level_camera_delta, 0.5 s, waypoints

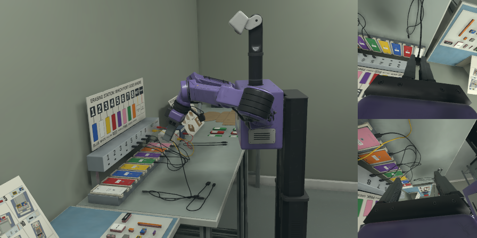R 41 451 1905, -17 82 -55, 96 0 -29, 84. L -63 406 1348, -44 89 14, -28 1 -96, 15. Base. Camera 691, -1 24 97, 100 5 0

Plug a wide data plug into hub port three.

R501500501500500500500 L532380513502501511485 B500500500
